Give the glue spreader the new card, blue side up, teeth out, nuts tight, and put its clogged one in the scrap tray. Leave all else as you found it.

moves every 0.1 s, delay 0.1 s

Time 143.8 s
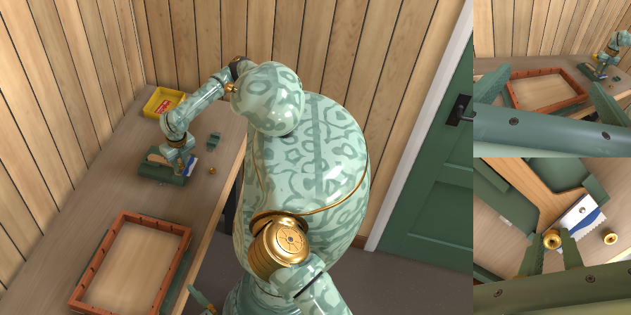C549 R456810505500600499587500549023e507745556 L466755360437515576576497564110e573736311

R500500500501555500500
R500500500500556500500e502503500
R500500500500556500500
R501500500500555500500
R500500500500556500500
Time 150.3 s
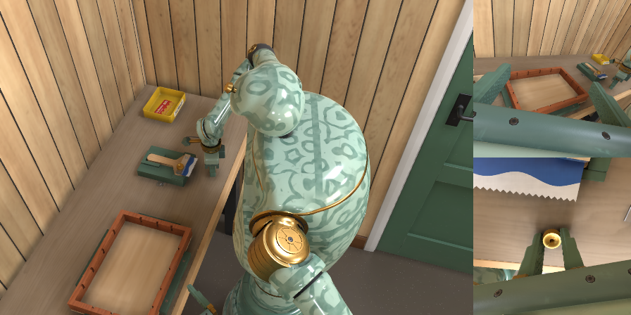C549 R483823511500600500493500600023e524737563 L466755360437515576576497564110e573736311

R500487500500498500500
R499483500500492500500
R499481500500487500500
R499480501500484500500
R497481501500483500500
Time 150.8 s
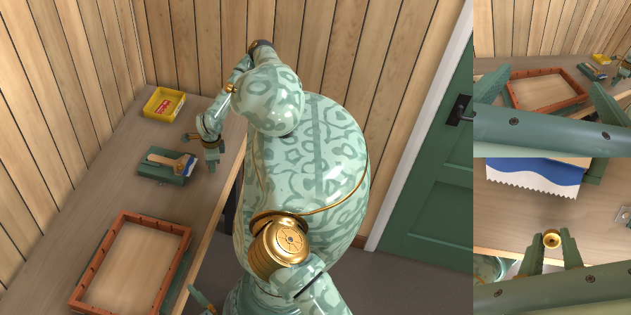C549 R483815512500600500480500598023e524732565 L466755360437515576576497564110e573736311

R494482501500482500500
R490483502500482500500
R483485504500483499500
R476488506500484499500
R470493508500483500500
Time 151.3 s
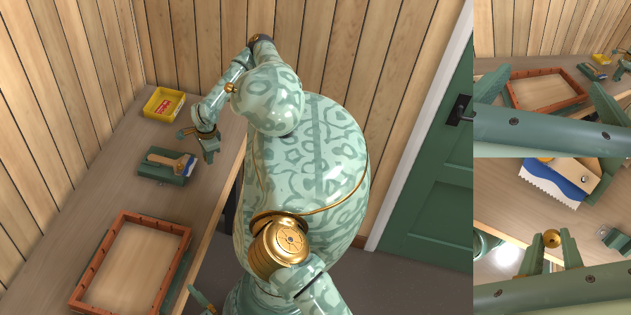C549 R477806513500600500449500586023e521730565 L466755360437515576576497564110e573736311

R469498508500483500500
R471500508500483500500
R475500507500484501500
R482503505500490501500
R490506502
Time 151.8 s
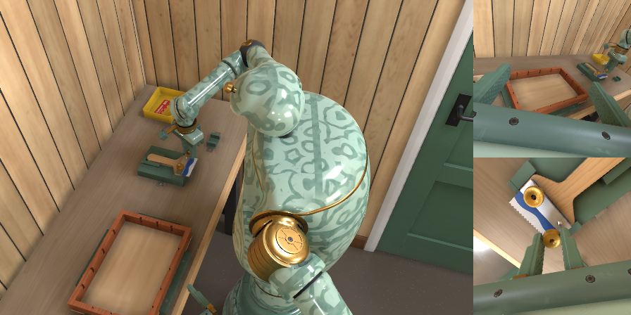C549 R462805517500600500425500567023e515735563 L466755360437515576576497564110e573736311

R495504501
hold
hold
hold
R502502501
R502504501
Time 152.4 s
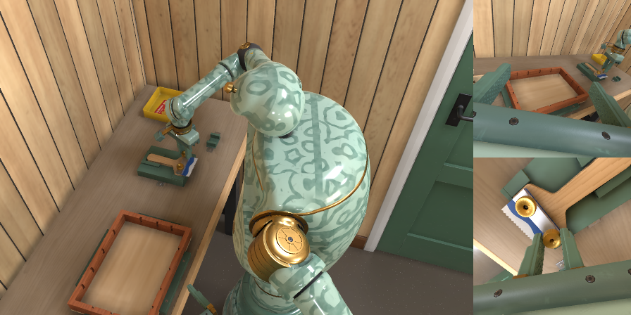C549 R460807517500600500425500566023e515736562 L466755360437515576576497564110e573736311

R501505501
R501506500
hold
hold
hold
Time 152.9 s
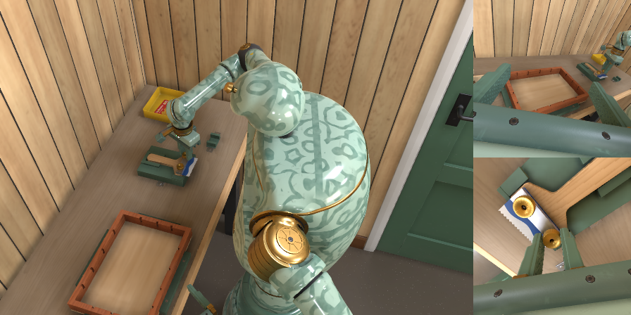C549 R460809518500600500425500566023e515737562 L466755360437515576576497564110e573736311

R501502500500523500500
R501502500500546500500
R501502500500555500500
R501502499500556500500
R500501499500556500500
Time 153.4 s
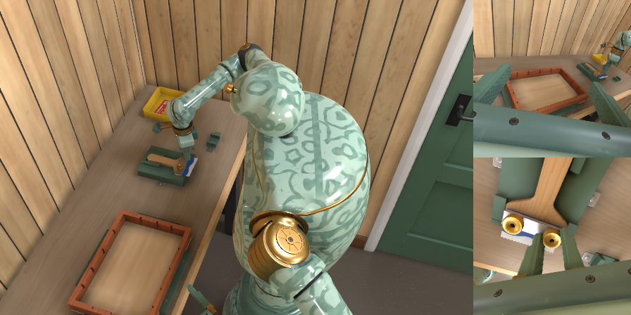C549 R460809518500600500490500599023e515736562 L466755360437515576576497564110e573736311

R500501499500556500500
R500501499500556500500
R500501500500556500500
R500501500501556500500
R500501500501557500500
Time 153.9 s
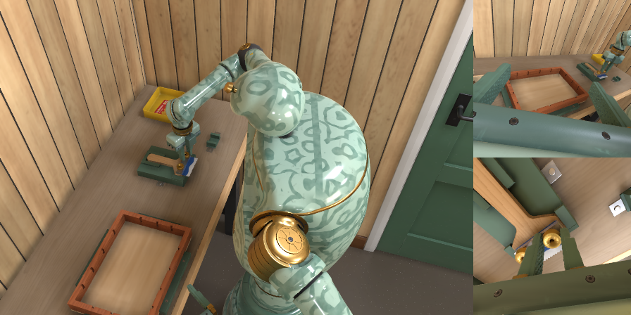C549 R460809517500600500586500550023e515736562 L466755360437515576576497564110e573736311

R500501500501556500500
R500501500500556500500
R500501500500557500500
R500501500500557500500
R500500500500556500500
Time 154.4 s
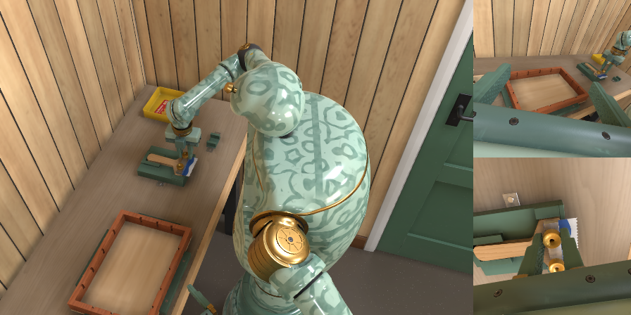C549 R460809517500600500592500460023e515736562 L466755360437515576576497564110e573736311

R500500500500556500500
R500500500500556500500
R500500500501556500500
R500500500501556500500
R500500500500556500500
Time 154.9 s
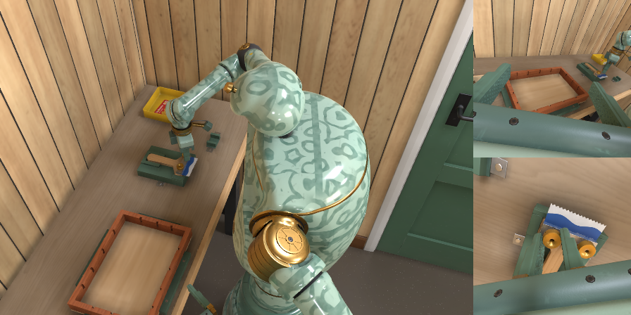C549 R460809517500600500511500401023e514736562 L466755360437515576576497564110e573736311

R500500501500556501500
R500500501501555500500
R501500500501555500500
R501500500501556500500
R501500500500556500500
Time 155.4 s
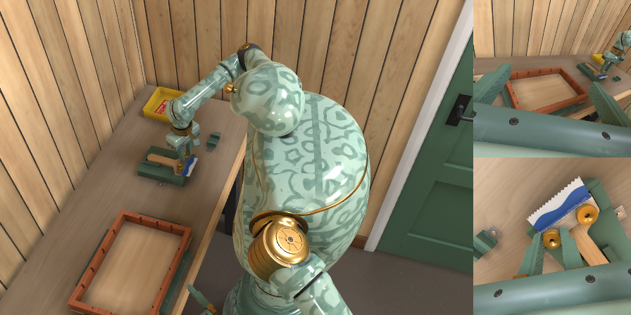C549 R460809518500600500420500440023e514736562 L466755360437515576576497564110e573736311

R501500500500552500510
R500500500501533500500
hold
R500499500500502500500
hold
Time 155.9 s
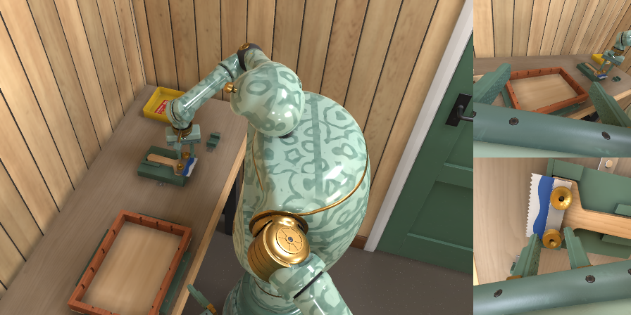C549 R460809518500600500401500487033e514736562 L466755360437515576576497564110e573736311

hold
R500500500
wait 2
R500500500500476500500
R500500500500453500500
R500500500500446500500
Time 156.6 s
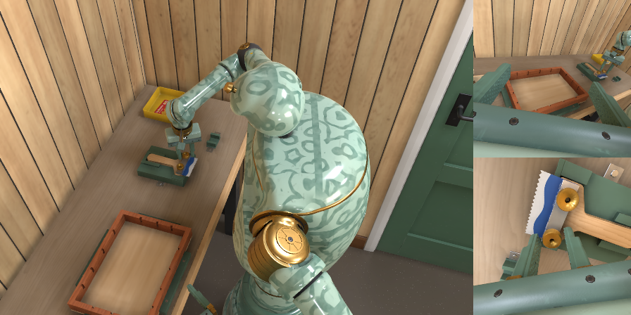C549 R460809518500600500411500454033e514736562 L466755360437515576576497564110e573736311

R500499500500444500500
R500499500500444500500
R501500500500445499500
R501500500500444499500
R500500500499444500500
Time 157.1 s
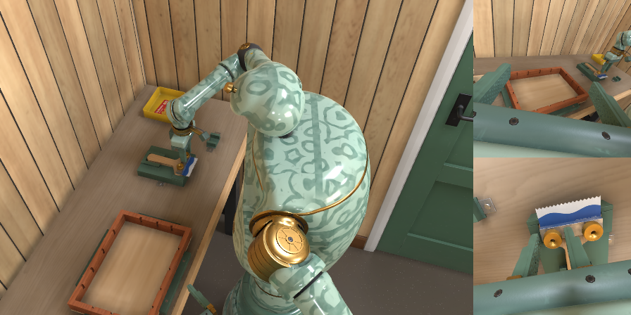C549 R460809518500600500495500400033e515736562 L466755360437515576576497564110e573736311

R500500500499445500500
R500500500500444500500
R500499500500444500500
R500499500500444500500
R501500500500444500500
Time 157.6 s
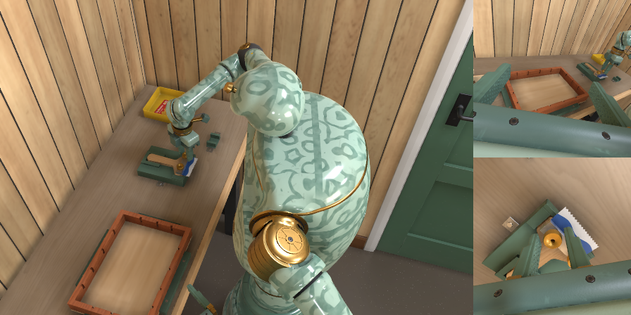C549 R460809518500600500584500445033e515736562 L466755360437515576576497564110e573736311

R501500500500445500500
R500500500500445500500
R500500500500444500500
R500500500500444500500
R500499500500444500500
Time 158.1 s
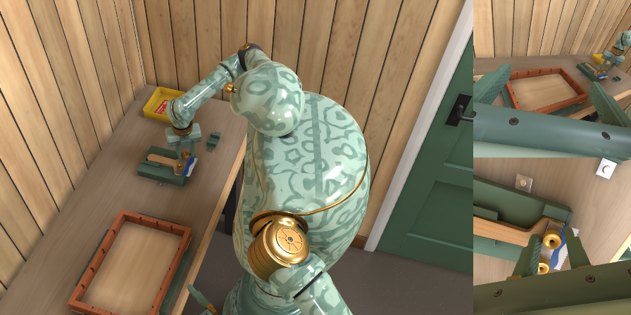C549 R460809518500600500584500554033e515736562 L466755360437515576576497564110e573736311

R500499500500444500500
R500500499500445500500
R500500499500445500500
R500500500500445500500
R500500501500444500500
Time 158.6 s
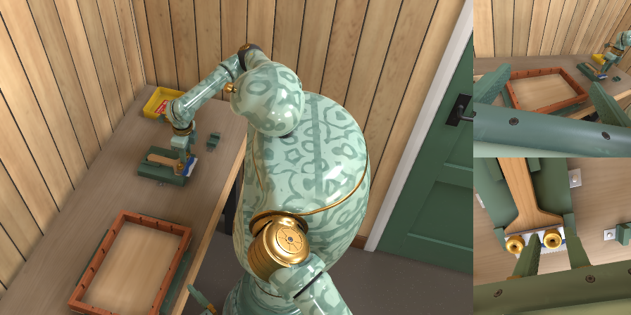C549 R460809517500600500507500600033e515737562 L466755360437515576576497564110e573736311

R500500500500444500500
R500499500500444500500
R500499500500449500500
R500500500500468500500
R500500500500489500500
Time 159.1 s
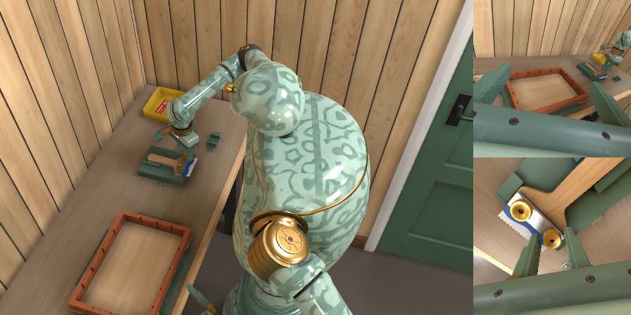C549 R460809517500600500426500567033e515737562 L466755360437515576576497564110e573736311

hold
R500499500500500500466
hold
hold
hold
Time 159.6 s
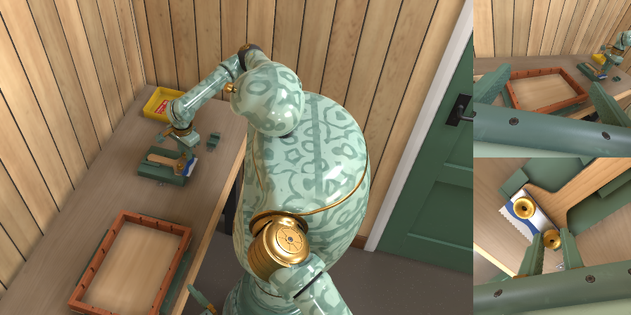C549 R460809517500600500425500566023e515737562 L466755360437515576576497564110e573736311

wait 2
R501500500500523500500
R501500500500546500500
R500500500500555500500
R500500500500556500500
R501500500500556500500
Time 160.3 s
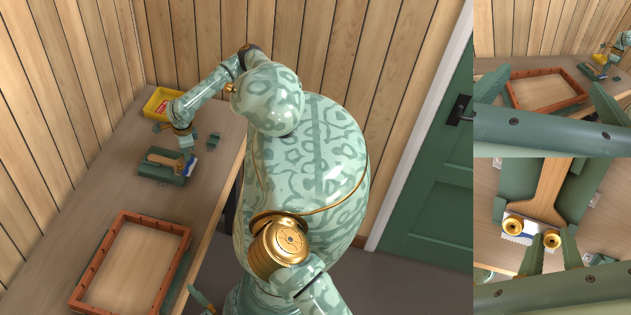C549 R460809517500600500490500600023e515737562 L466755360437515576576497564110e573736311

R501500500500556500500
R501500500500555500500
R500500500500555500500
R500500500500556500500
R500500500501556500500
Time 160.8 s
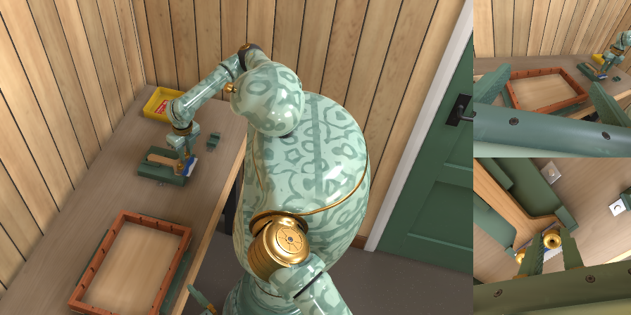C549 R460809518500600500581500559023e515737562 L466755360437515576576497564110e573736311

R500500500501556500500
R500500500500556500500
R500500500500555500500
R500500500500555500500
R500500500500556500500
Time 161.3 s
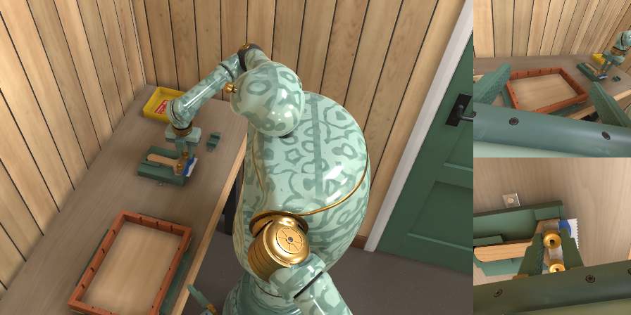C549 R460809517500600500591500460023e515736562 L466755360437515576576497564110e573736311

R500500500501556500500
R500500500501556500500
R500500500500556500500
R500500500500556500500
R500500500500556501500
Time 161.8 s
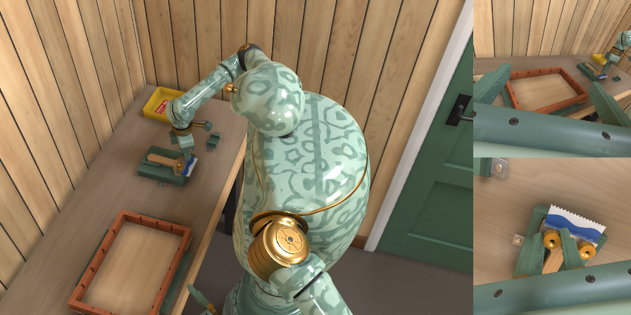C549 R460809517500600500511500401023e514736562 L466755360437515576576497564110e573736311

R500500500501556501500
R500500500501555500500
R500500500500556500500
R500500500500556500500
R501500500501556500500
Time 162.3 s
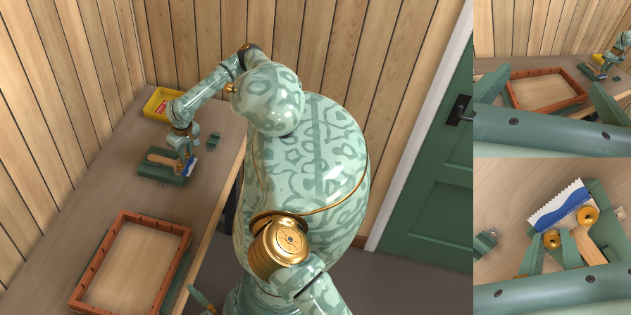C549 R460809517500600500414500449023e514736562 L466755360437515576576497564110e573736311

R501500500501552500511
R501500501500533500500
R500500501
hold
hold
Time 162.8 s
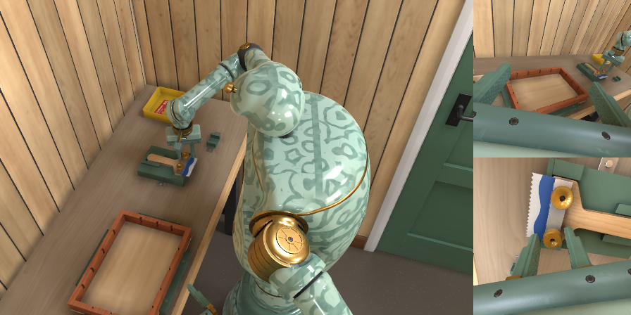C549 R460809518500600500401500486034e515736562 L466755360437515576576497564110e573736311

hold
R500500500500477500500
R501500500500454500500
R501499500500445500500
R500499500500445500500
R500500500500444500500
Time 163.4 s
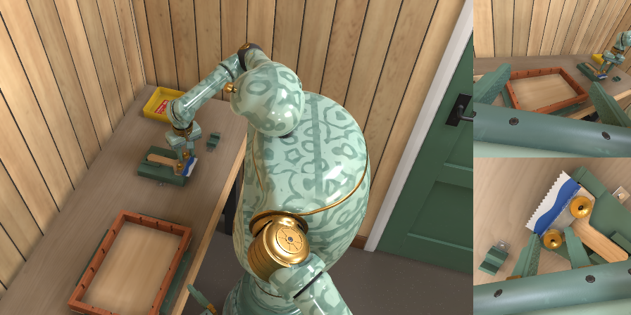C549 R460809518500600500437500422034e515736562 L466755360437515576576497564110e573736311

R500500500500444500500
R500500500500444500500
R500500500500445499500
R500500500500445499500
R500499500500444500500
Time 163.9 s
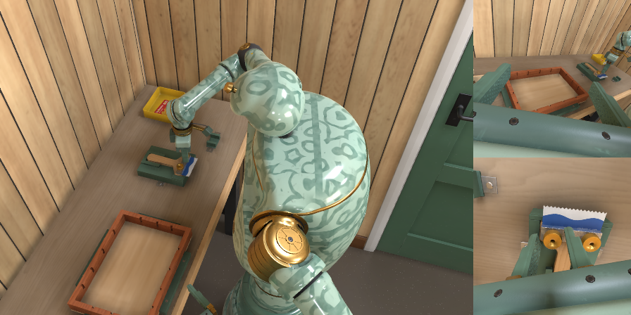C549 R460809518500600500535500406034e514737562 L466755360437515576576497564110e573736311

R501499500500444500500
R501500500500445500500
R500500500500444500500
R500500500500444500500
R500500500500444500500
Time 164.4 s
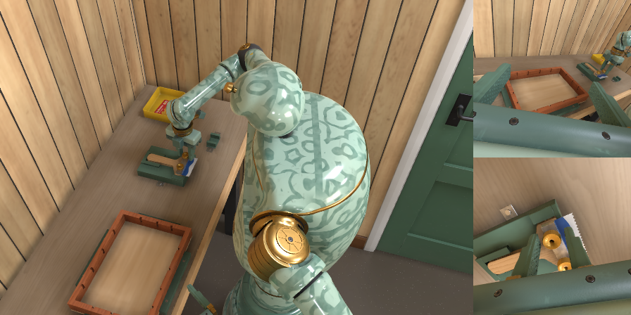C549 R460809518500600500599500484034e515737562 L466755360437515576576497564110e573736311

R500500500500445500500
R500499500500444499500
R500499500500444499500
R500500500500444500500
R501500500499445500500
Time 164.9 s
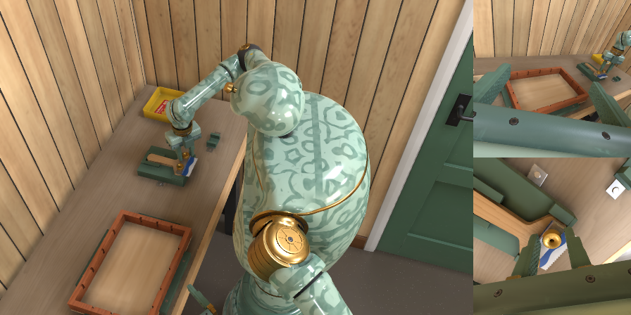C549 R460809517500600500571500570034e515737562 L466755360437515576576497564110e573736311

R501500500499445500500
R500500500500444500500
R500499500500444500500
R500499500500444500500
R500500500500444500500
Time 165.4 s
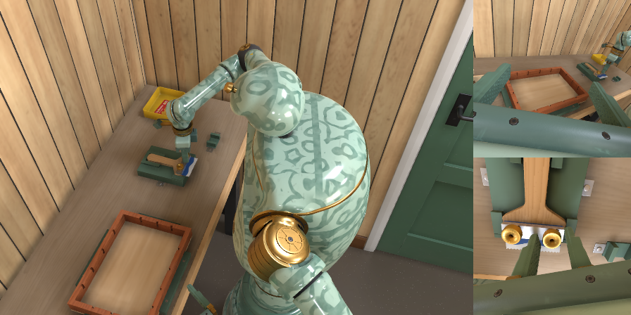C549 R460809517500600500476500597034e515737562 L466755360437515576576497564110e573736311

R500500500500448500500
R500499500500468500500
R500499500500488500500
hold
R500500500500501500466
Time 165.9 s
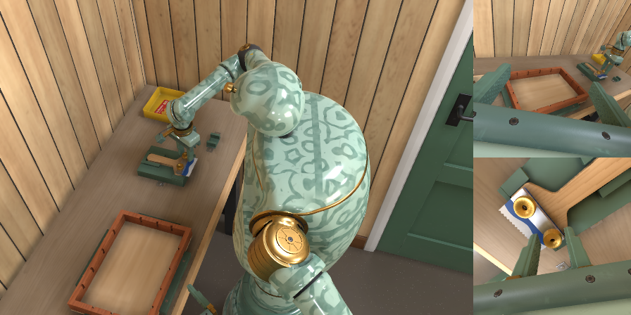C549 R460809517500600500424500565034e515737562 L466755360437515576576497564110e573736311

hold
hold
hold
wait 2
R500500500500523500500
R500500500500546500500
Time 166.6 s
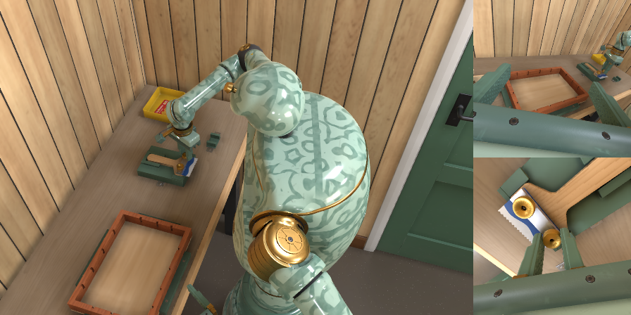C549 R460809517500600500428500569024e515737562 L466755360437515576576497564110e573736311

R500500500500555500500
R500500500500555500500
R500500500500555501500
R500500500500556501500
R500500500500556500500
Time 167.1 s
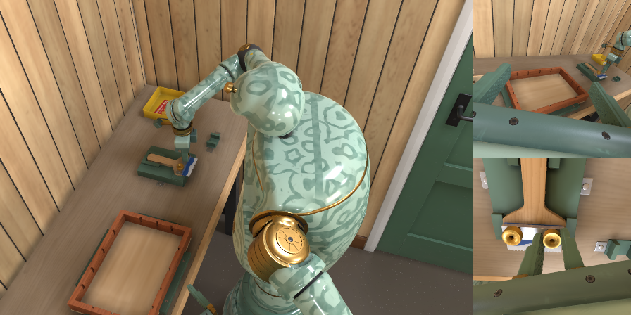C549 R460809517500600500531500595024e515737562 L466755360437515576576497564110e573736311

R500500500500556500500
R500500499501556500500
R500500499501556500500
R500500500500556500500
R500500500500556500500
